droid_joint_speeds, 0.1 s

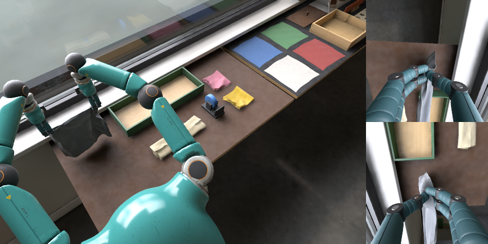R joints 132 39 -72 47 -82 108 40, 628 -100 290, 0 0 -100, -100 0 0, 0, tips 0 -4 143, 12 6 145, -12 7 145. L joints 136 42 -84 50 -72 103 39, 628 114 286, 0 0 -100, 100 0 0, 0, tips 0 6 143, 12 -6 145, -12 -7 146. Torso joints 377. Base. Camera -193 33 1119, 48 -36 -80, -62 -78 -2

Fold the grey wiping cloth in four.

[0.00, 0.00, 0.00, 0.00, 0.00, 0.00, 0.00, 1.00, 0.000, 0.000, 0.000, 0.000, 0.000, 0.000, 0.000, 0.000, 0.000, 0.00, 0.00, 0.00, 0.00, 0.00, 0.00, 0.00, 1.00, 0.000, 0.000, 0.000, 0.000, 0.000, 0.000, 0.000, 0.000, 0.000, 0.000, 0.000, 0.000, 0.00]
